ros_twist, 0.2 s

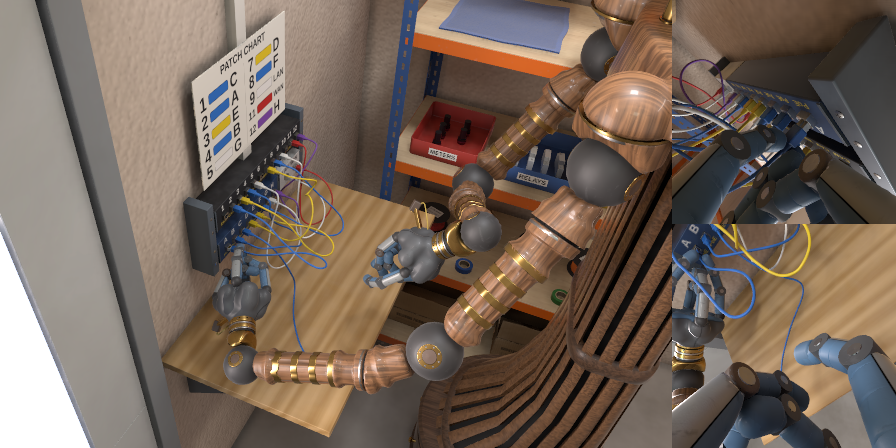R 467 243 238, 74 2 -68, -68 7 -73, 0, tips 0 17 154, 27 0 179, 0 -24 111, -27 0 179. L 784 288 212, 43 -87 22, 90 40 -17, 0, tips 0 -33 116, 11 0 180, -1 8 148, -12 -1 181. Base. Camera 266 1226 1254, 22 -72 -66, -94 -34 5

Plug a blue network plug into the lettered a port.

right_twist: {linear: {x: 0.000, y: 0.000, z: 0.000}, angular: {x: 0.00, y: 0.00, z: 0.00}}
right_gripper: {position: 0.000}
right_thumb: {thumb_x: 0.000, thumb_y: 0.006, thumb_z: -0.016}
right_index: {index_x: 0.000, index_y: 0.000, index_z: 0.000}
right_middle: {middle_x: 0.000, middle_y: 0.000, middle_z: 0.000}
right_ring: {ring_x: 0.000, ring_y: 0.000, ring_z: 0.000}
left_twist: {linear: {x: 0.007, y: 0.008, z: -0.003}, angular: {x: -0.03, y: -0.09, z: -0.15}}
left_gripper: {position: 0.000}
left_thumb: {thumb_x: 0.000, thumb_y: 0.000, thumb_z: 0.000}
left_index: {index_x: 0.000, index_y: 0.000, index_z: 0.000}
left_middle: {middle_x: 0.000, middle_y: 0.000, middle_z: 0.000}
left_ring: {ring_x: 0.000, ring_y: 0.000, ring_z: 0.000}
cmd_vel: {linear: {x: 0.000, y: 0.000}, angular: {z: 0.00}}
